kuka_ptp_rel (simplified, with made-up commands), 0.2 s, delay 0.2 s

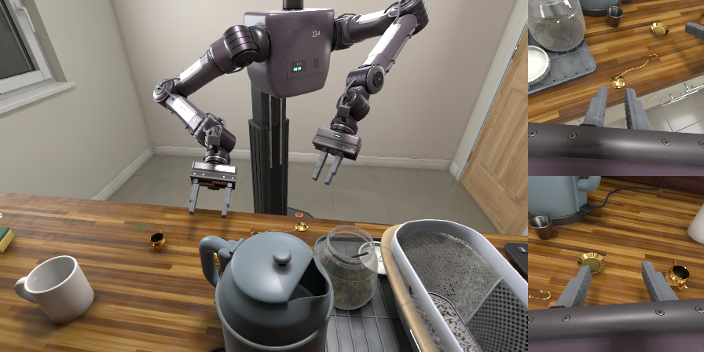R joints -50 42 27 126 13 -46 43, 423 -527 75, 71 -54 -45, -52 -83 19, 64. L joints 105 -3 -121 84 -14 -2 120, 511 -253 113, 28 -70 -66, -91 -40 5, 22. Torso joints 775. Camera 922 -678 495, -71 44 -54, 54 84 -3

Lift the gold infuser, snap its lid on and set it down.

R: PTP_REL {A1 2.32, A2 -3.21, A3 11.20, A4 -5.57, A5 -19.08, A6 10.38, A7 4.35}
L: PTP_REL {A1 -2.23, A2 -2.19, A3 -0.88, A4 -3.33, A5 1.56, A6 -0.10, A7 -1.32}
